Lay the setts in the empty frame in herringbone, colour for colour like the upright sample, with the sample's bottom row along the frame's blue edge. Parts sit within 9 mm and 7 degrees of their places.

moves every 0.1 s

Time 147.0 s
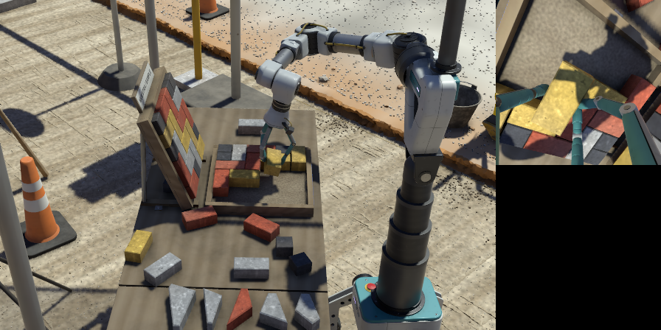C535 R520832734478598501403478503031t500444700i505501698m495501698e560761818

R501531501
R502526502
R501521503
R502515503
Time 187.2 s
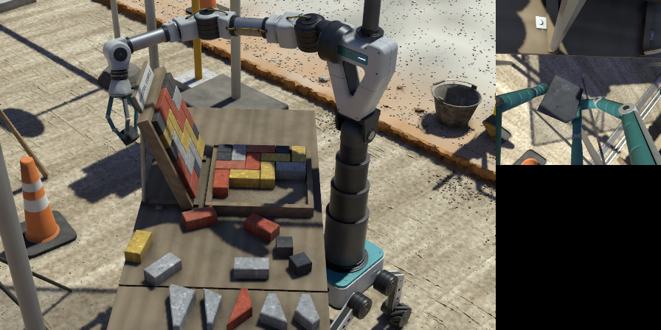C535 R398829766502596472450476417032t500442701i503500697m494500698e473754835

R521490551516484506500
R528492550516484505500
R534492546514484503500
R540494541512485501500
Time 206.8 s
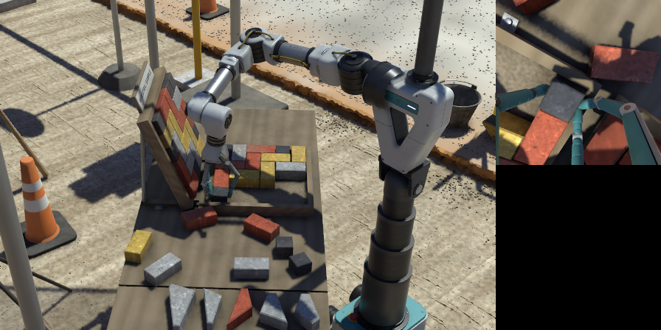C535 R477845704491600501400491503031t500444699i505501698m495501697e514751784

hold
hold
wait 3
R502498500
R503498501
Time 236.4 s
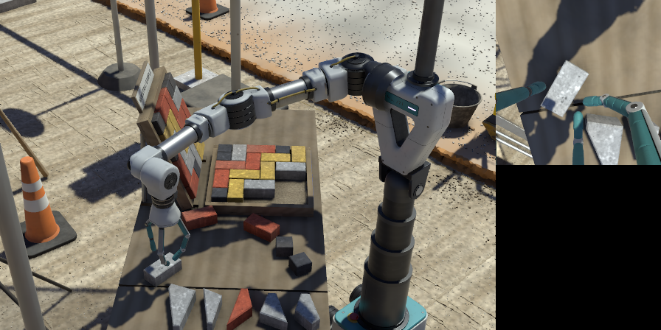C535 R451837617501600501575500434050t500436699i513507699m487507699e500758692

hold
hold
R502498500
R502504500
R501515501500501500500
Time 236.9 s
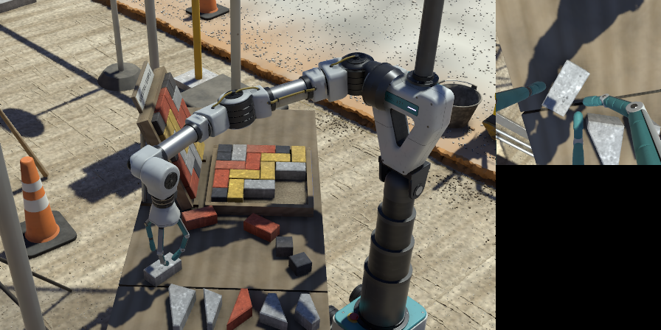C535 R451837617500600500575500434050t500436699i513507699m487507699e500758692

R501525501
R501531501
R501529501499500501500
R502523500499500501500
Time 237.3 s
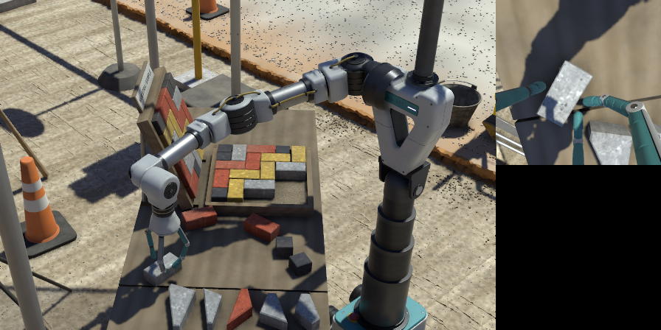C535 R451846617500600500574500433050t500436699i513507699m487507699e501763691

R502516501
hold
R502503500
hold
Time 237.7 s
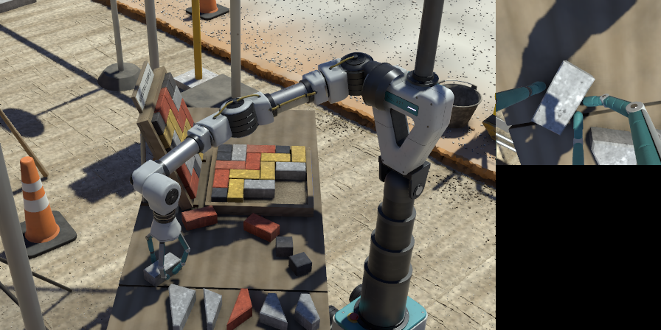C535 R451850617500600500574500433050t500436699i513507699m487507699e501765691

hold
hold
Rt500515500i487493497m513493497
Rt500520500
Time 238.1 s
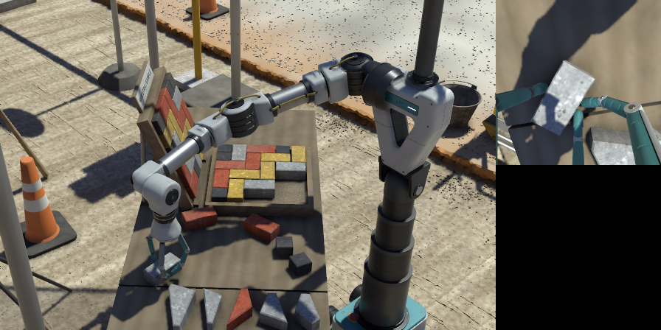C535 R451851618500600500574500433035t500443699i506504698m494504698e501765691

Rt500518500
Rt500520499i493495497m508495497
Rt500520498i489490494m512490494
Ri486486492m514487492
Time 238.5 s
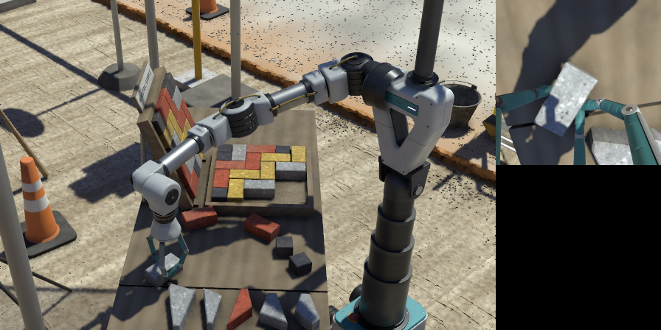C535 R451851618500600500574500433032t500448700i505505698m495506698e501765691

R502498500i487484492m513485492
Ri488483492m512483492
Ri489481492m511482492
hold
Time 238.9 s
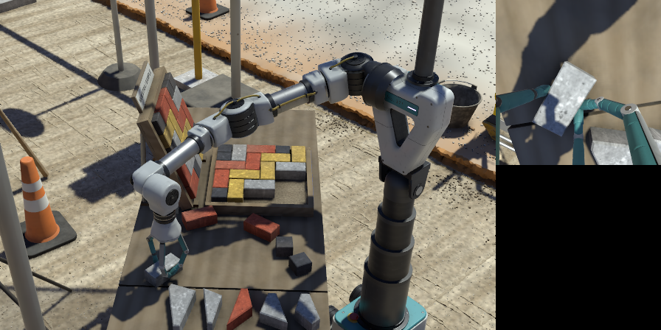C535 R451851617500600500574500433031t500445699i504503698m495503698e501765691

hold
hold
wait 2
R501497502
hold
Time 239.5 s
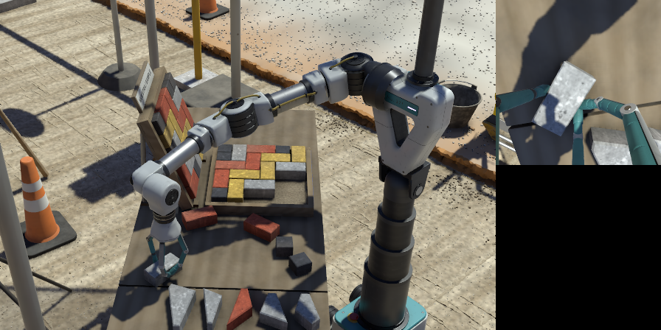C535 R451851618500600500574500433031t500445699i504502698m495502697e501765691

hold
hold
hold
R502486500
R503472500
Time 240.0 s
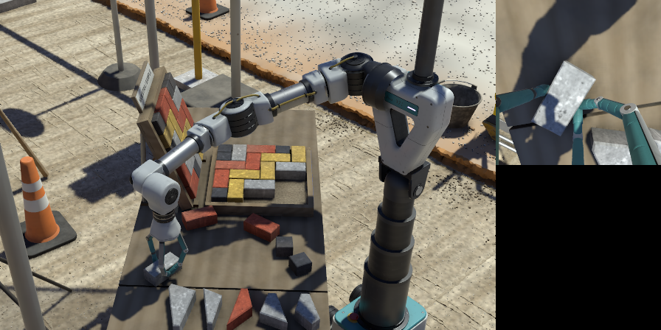C535 R451850618500600500574500433031t500445699i505502698m495502697e501765692

R505453502500496501500
R509441505500489501500
R515447513501477502500
R521461519501466502500
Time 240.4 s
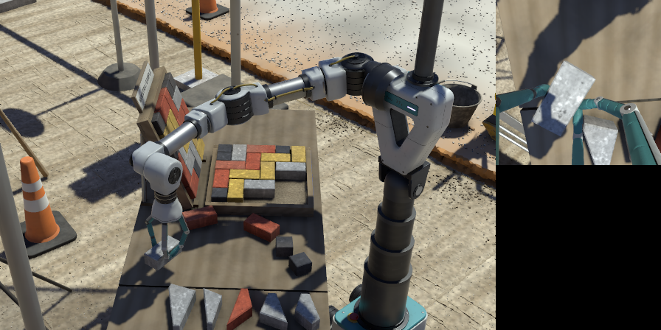C535 R453834620499600499583501445031t500444699i504502698m495502697e498758698

R525479524502459503500
R527489525502456503500
R528495525502455503500
R529497525503454502500
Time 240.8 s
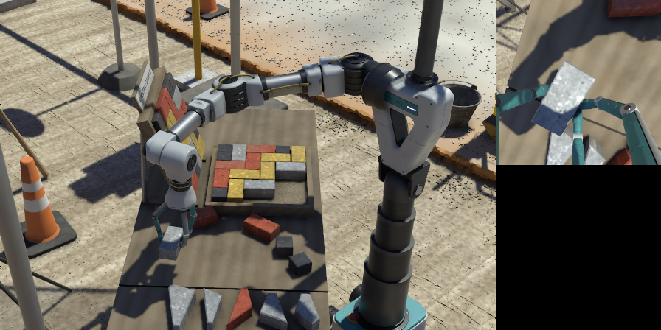C535 R461831628495600500599505491031t500445699i504502698m495502697e495756711

R528497525503454502500
R528496525503454502500
R528495525503455502500e499495534
R528495525504455502500e499493531
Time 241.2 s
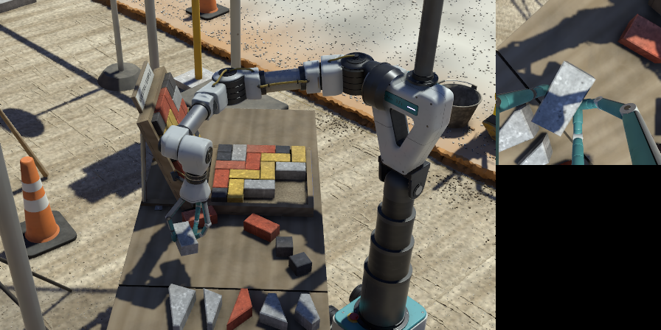C535 R469830636493600500591506541031t500445699i504502698m495502697e494756722

R528495525504455503500
R528496525504454503500
R527495525504454503500
R527494526505455502500
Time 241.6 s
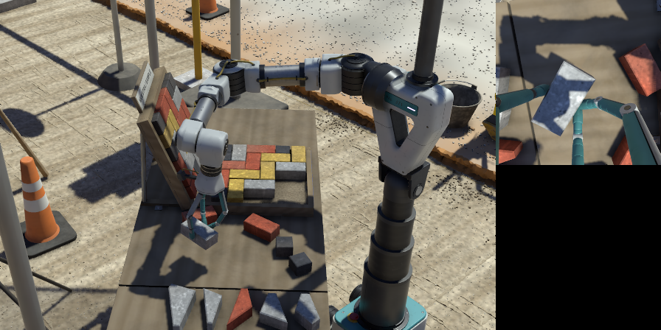C535 R477830645490599500558506581031t500445699i504502698m495502697e494754732

R528495525506455502500
R528495525506455502500
R528495525506455502500
R528494525506455502500
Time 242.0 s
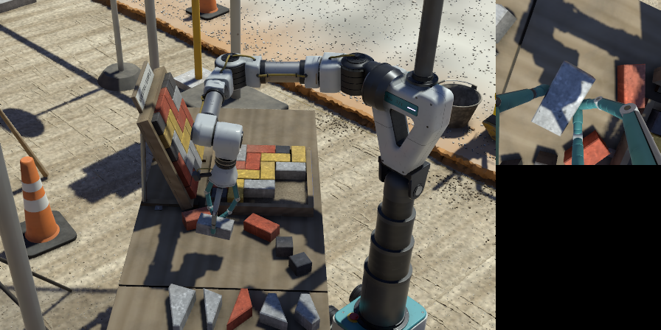C535 R485829652487599501518501598031t500444699i504502698m495502697e495752740

R528494525506455502500
R528494525506454502500e506493526
R527494525507455502500e506492526
R528494525507455502500
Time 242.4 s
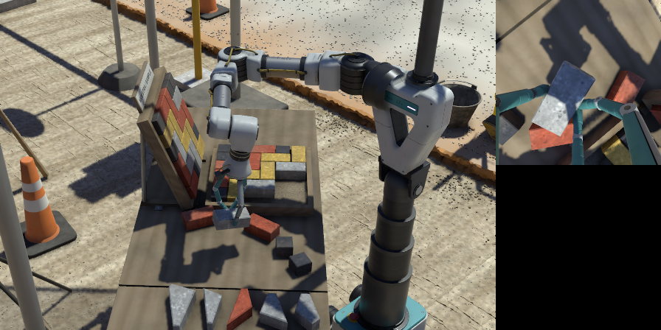C535 R494828661484599501461493592031t500444699i504502698m495502697e497750748

R528495525508455502500
R528496525508455502500
R527496525509455502500
R527496525509455502500
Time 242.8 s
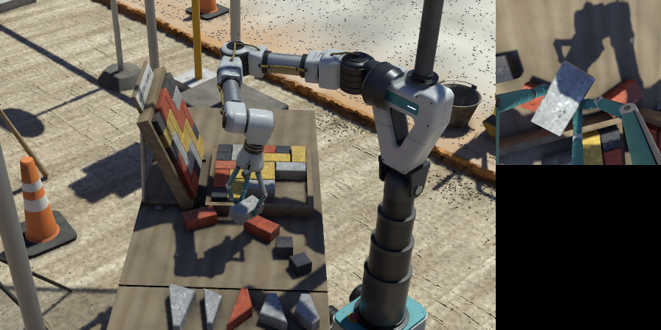C535 R502827669481598501422484560031t500444699i504501698m495501697e498749754

R527497525509456502500
R527498524509457501500
R524499521508462501500
R521499518507468501500
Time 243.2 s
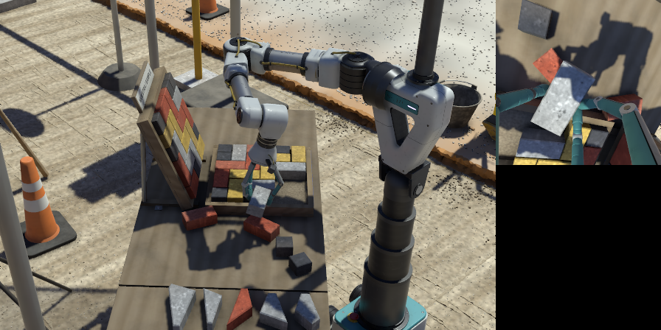C535 R509827676478598501405479521031t500444699i504501698m495501697e501748760

R514499511505479501500e505497511
Re503497507
R504498501501497499500
hold
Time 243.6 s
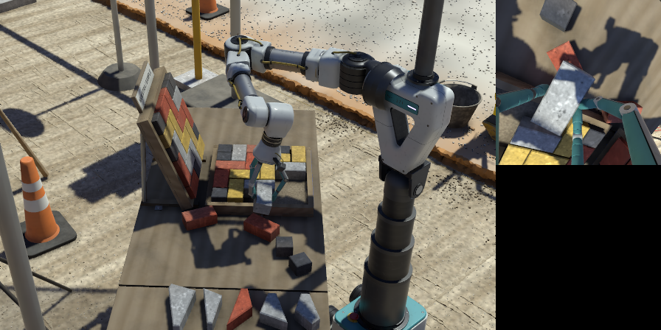C535 R512828679478597501403477503031t500444699i504501698m495501697e501748762

hold
hold
B497499500
B487495500
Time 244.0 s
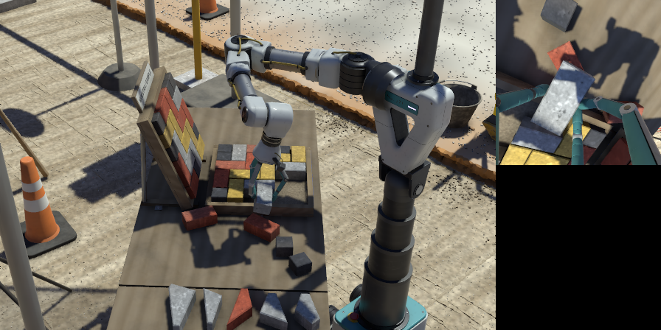C535 R512828680478598501402478503031t500444699i504501698m495501697e501748762

B473489500
B460484500
R502497505 B450479499
B444477499
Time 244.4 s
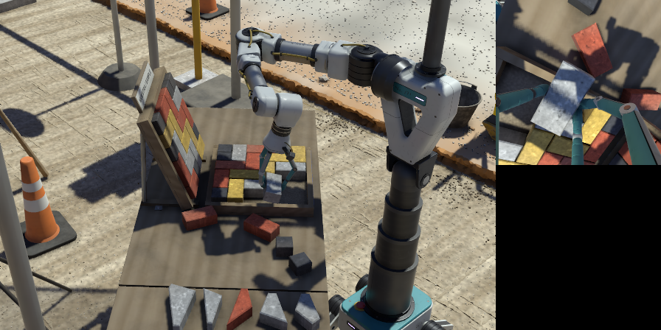C535 R520827693478598501402478503031t500444699i504501698m495501697e509748777

B442476499
B445478499
B452481499
B463486500
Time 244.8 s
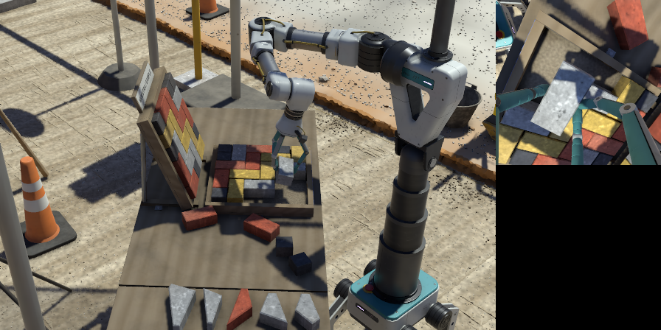C535 R531828718478598501402478504031t500444699i504501698m495501697e520748799

B476491500
hold
hold
hold
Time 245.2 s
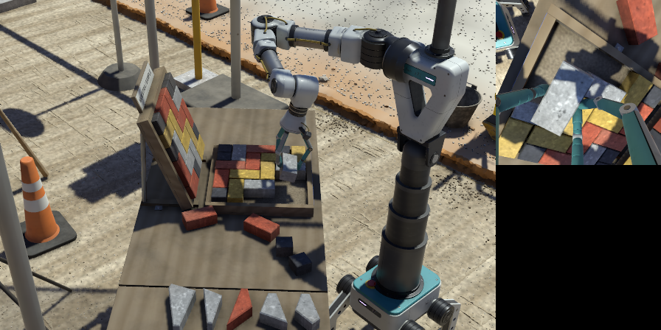C535 R533828721478598501402478503031t500444699i504501698m495501697e523748803

hold
hold
hold
hold
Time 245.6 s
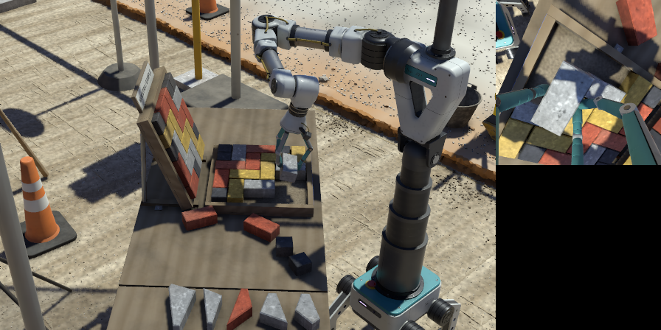C535 R533827721478598501402478504031t500444699i504501698m495501697e523748804

hold
hold
hold
R502510498
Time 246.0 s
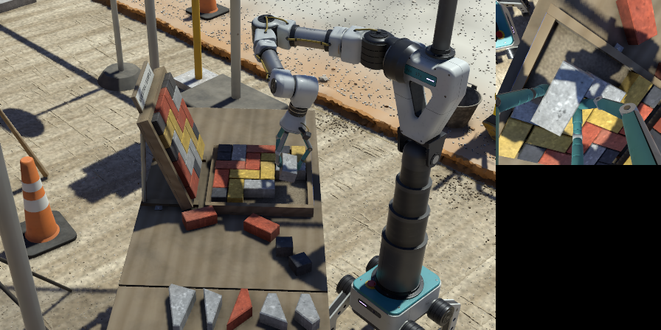C535 R533828721478598501402478504031t500444699i504501698m495501697e523748804

R501523497499499501500
R501532498
R501531499
R502526502
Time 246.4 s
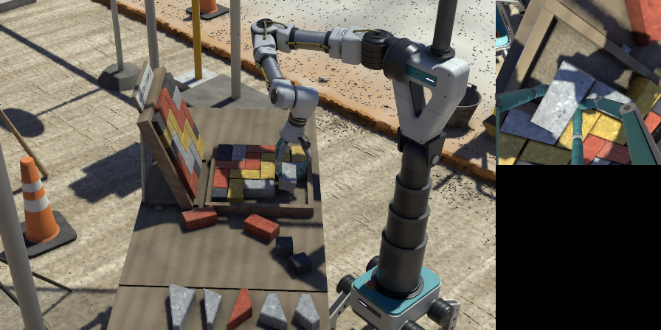C535 R533838721477597500403477503031t500444699i504501698m495501697e523751803

R503521504
R502515503
R502510502
hold
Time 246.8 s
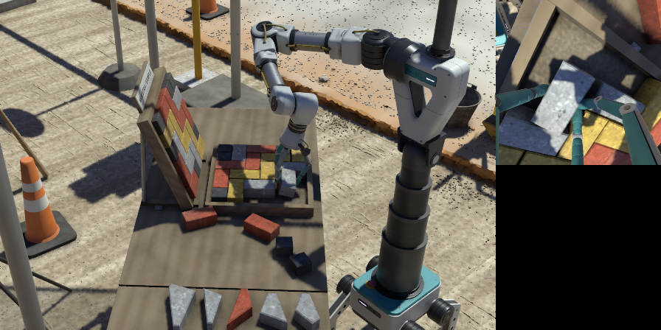C535 R533843721477597500403477503031t500444699i504501698m495501697e523753803

R502501500
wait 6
R502498499
hold
hold
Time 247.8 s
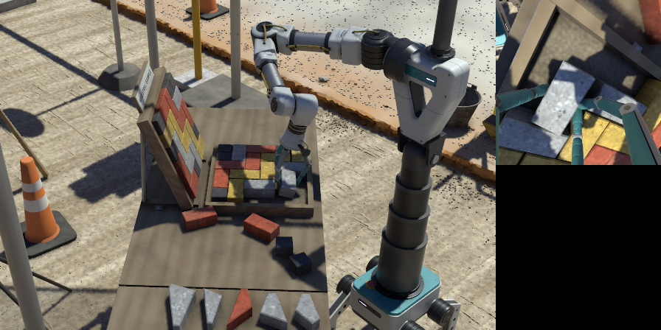C535 R533844721477597500403477503031t500444699i504501698m495501697e523754803

hold
Rt500489500i509505500m491505500
Rt500482499i508504499m492504499
Rt500479498i507504498m493504498
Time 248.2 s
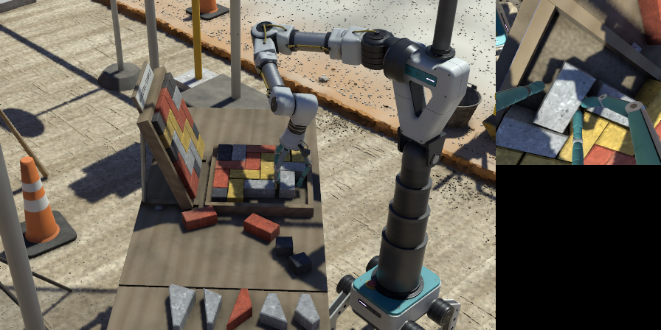C535 R533844721477597500403477503051t500430699i511506697m488506697e523754803

Rt500494500i509504499m491504499
Rt500506500i508504500m492504500
R501501500t500510501i502501502m498501502
Ri496499503m504499503
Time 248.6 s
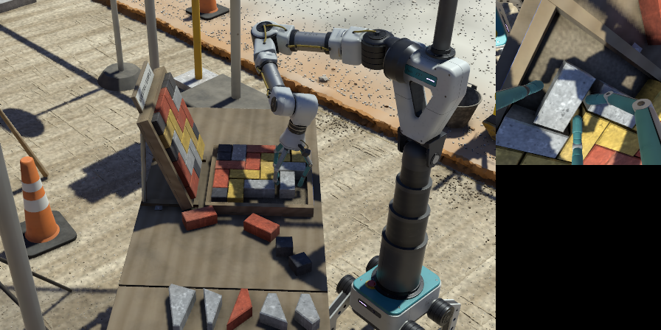C535 R533844721477597500403477503058t500433699i517508697m482508697e523754803

Rt500503501
Rm504499502
hold
Rm501500500
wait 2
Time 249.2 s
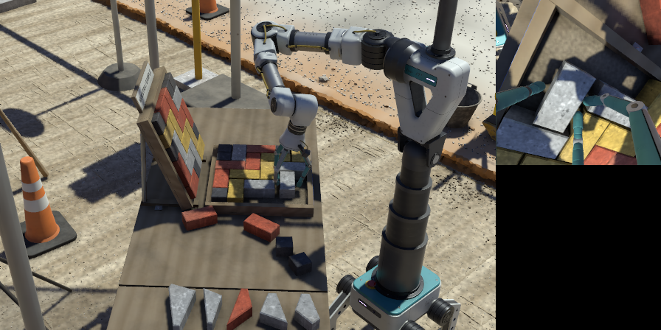C535 R533844721477597500403477503051t500435700i514507699m487507699e523754803

R501493500
R499488500m500501500
R492487500
R484490500
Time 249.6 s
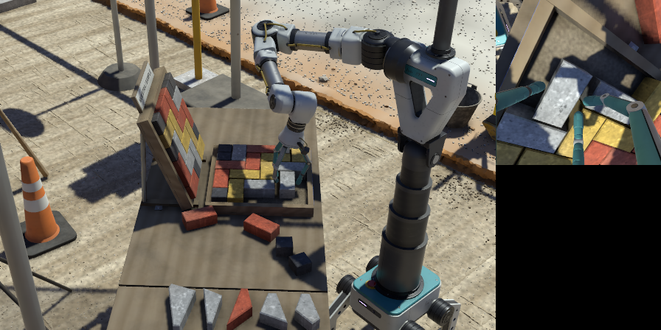C535 R532842722478597500403478503051t500435700i514507699m487507699e523753804

R483494500
R487493499
R494485496t500506500
R497476489500500500500t500509500
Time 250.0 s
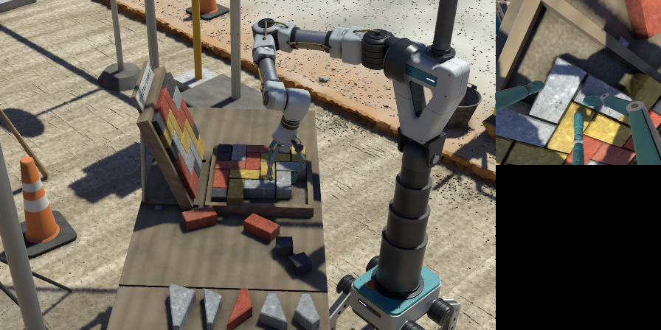C535 R528840721478597500403478503052t500433699i514507699m487508699e524752806

R500476472500499498500t500511500e490491478
R500483454500499496500t500505500e484495459
R501493440501499495500t500497500
R500498434501499494500t500494500
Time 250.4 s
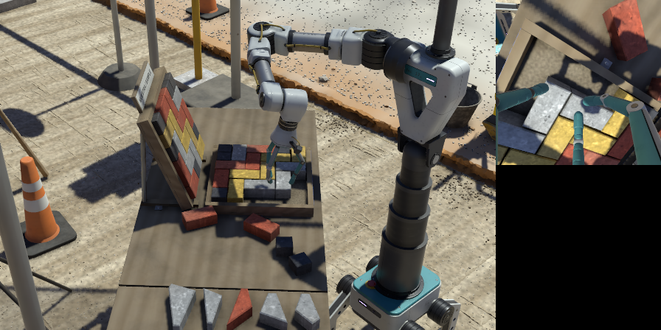C535 R527834707482598500402482502048t500439699i514507699m487508699e519750794

R501501433500499494500t500495500
R501501433500498494500t500497500
R501502433499498495500
R501502433499498495500
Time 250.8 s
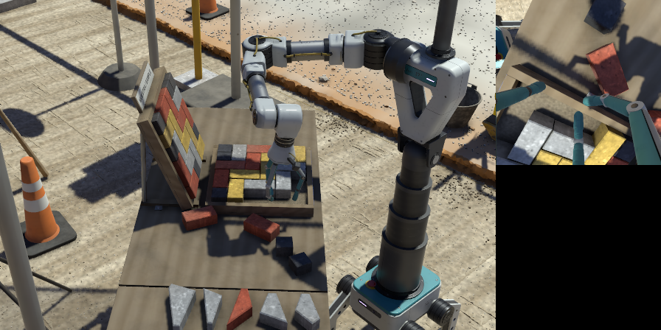C535 R527835685489599501401489500050t500435699i514507699m487508699e515752773

R501502433499499495500
R500502433499499494500
R500502434500499494500
R500502436499499495500
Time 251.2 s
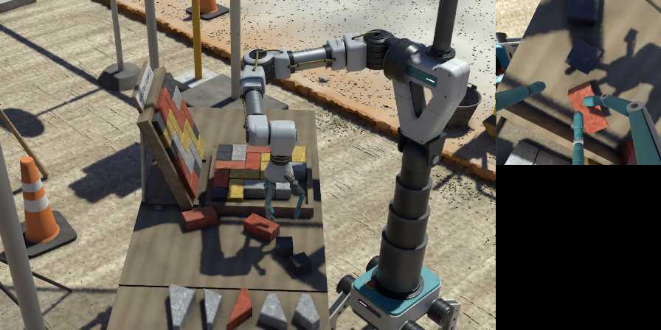C535 R527836663496600501400496499051t500435699i514507699m487508699e516755752

R501501443499499496500
R501501452499499497500
R501500469
hold
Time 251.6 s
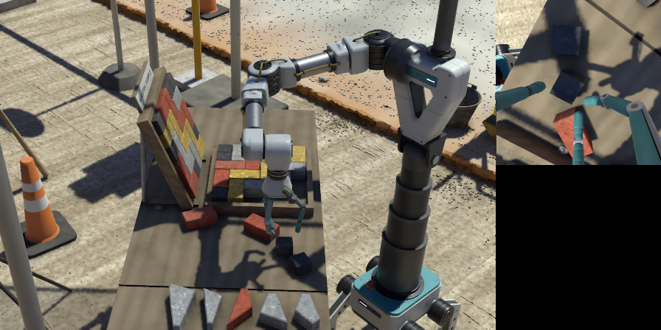C535 R527837648500600501400500498051t500435699i514507699m487508699e520757737

R501499495499500500500
hold
hold
R501510501
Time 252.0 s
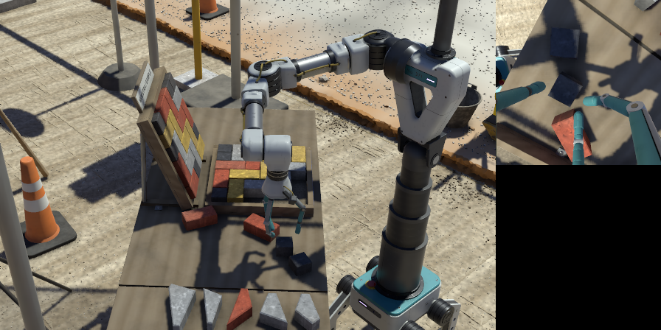C535 R527837648500600500400500498051t500435699i514507699m487508699e520757736

R501522502
R501531503
R501532502
R502527500
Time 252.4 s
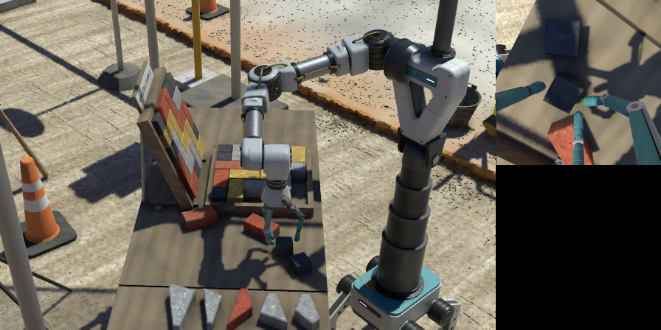C535 R527846648500600500400500498051t500435699i514507699m487508699e521761737

R502521500
R502512500
hold
R502501500
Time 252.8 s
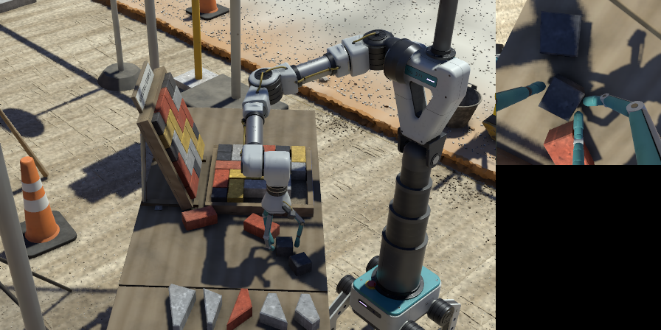C535 R527850648500600500400500498051t500435699i514507699m487508699e521764736

hold
hold
Rt500521500i487493497m513492497
hold
Rt500520499
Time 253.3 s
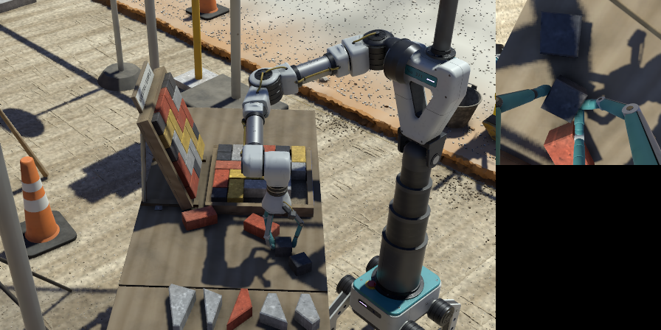C535 R527851648500600500400500498033t500446700i506505698m495505698e521764736

R501499500t500521498i490492496m509492496
Ri487488494m513487493
Ri488485493m513484492
Ri488483492m512482492
Ri489482492m511481492
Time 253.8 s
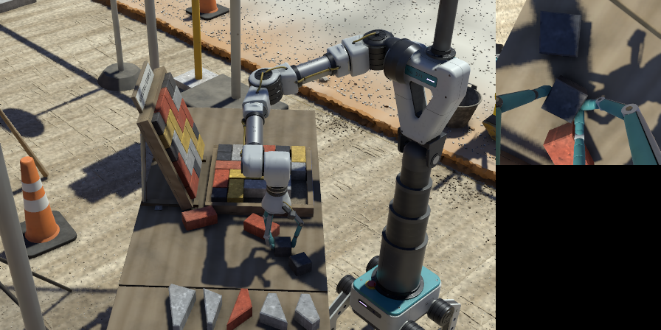C535 R527851648500600500400500498031t500447700i505504698m495504698e521764736

Ri489481492m510479492
hold
hold
hold
R502487500
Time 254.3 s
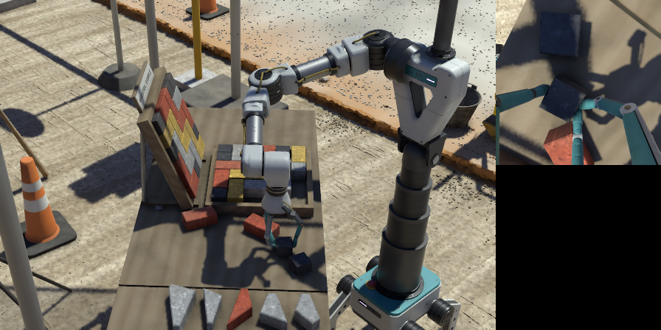C535 R527851648500600500400500498031t500444699i505501697m495501698e521764736

R502474501
R500455503
R498444510500500501500
R491447526500501503500
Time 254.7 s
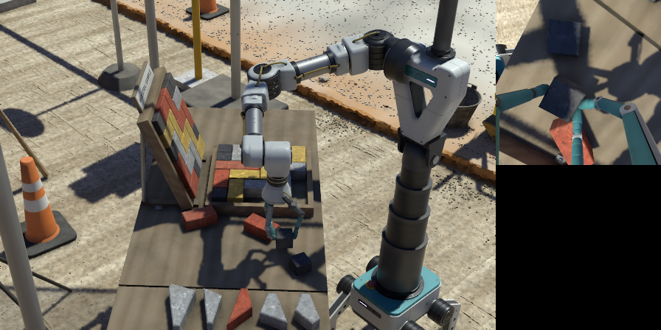C535 R527840649499600500400499498031t500444700i505501697m495501698e520759738

R485458545500501505500e487474544
R480475560501502507500
R478485567501502508500
R477492569501502508500
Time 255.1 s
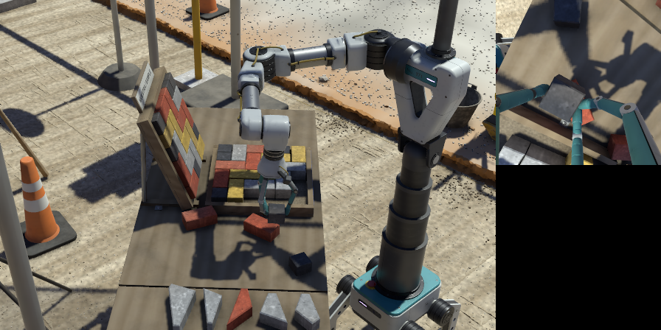C535 R520830666492600500400492500031t500444700i505501697m495501698e516751754

R477494569501502508500
R477495569501502508500
R478495567501502508500
R480495561500502507500
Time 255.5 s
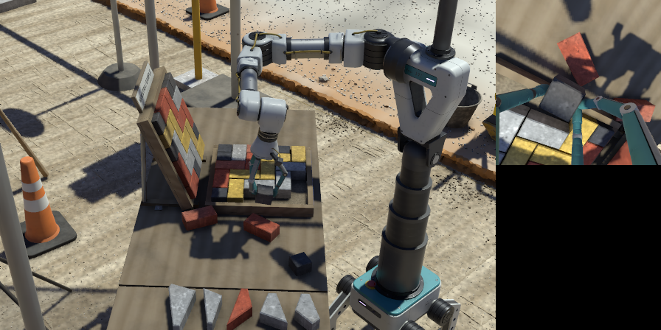C535 R512828688483599500401483502031t500444700i505501697m495501698e516749776

R484496551500501506500
R490497533
R496497516
hold
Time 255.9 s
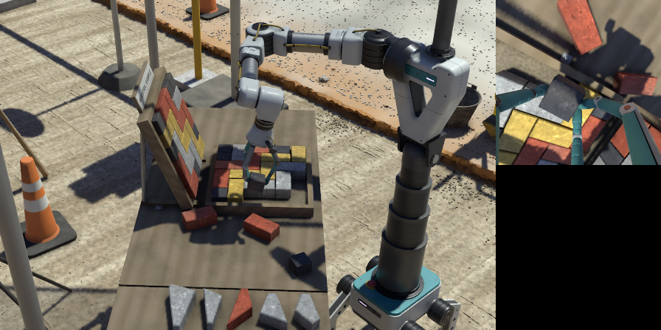C535 R507828702478597500403478503031t500444700i504501697m495501698e518748790

R501498500501501500500
hold
R502498500
hold
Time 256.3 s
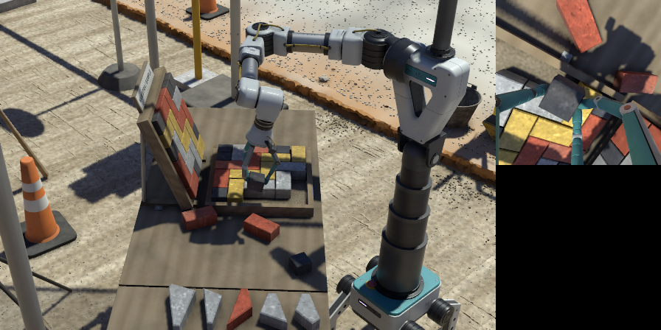C535 R507828702478597501403478503031t500444700i505501697m495501698e518748789

R502504500
R501516500
R501525502
R501527503
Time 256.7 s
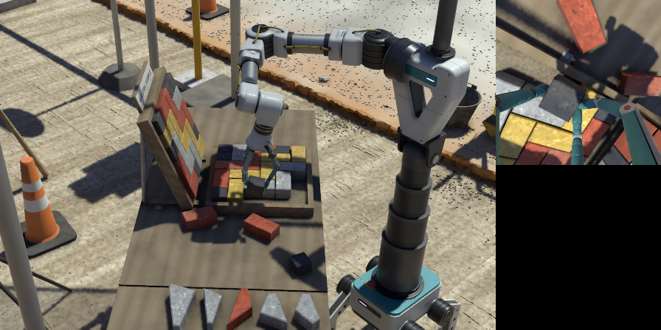C535 R506833702478597501403478503031t500444700i505501697m495501698e518750789

R501523503
R502520502
R502518501e500503500
R502516500e500503499
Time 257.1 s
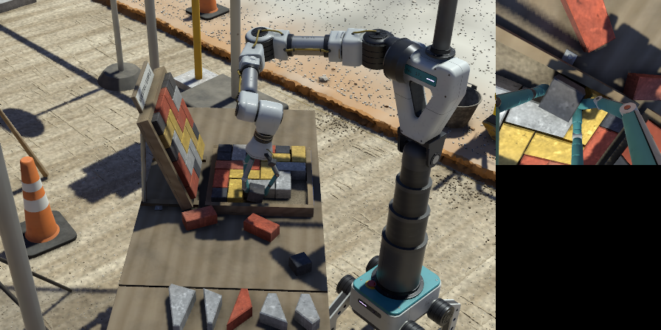C535 R506841703478597501403478503031t500444700i505501697m495501698e518753789

R501511499
R502507500
hold
R502501500
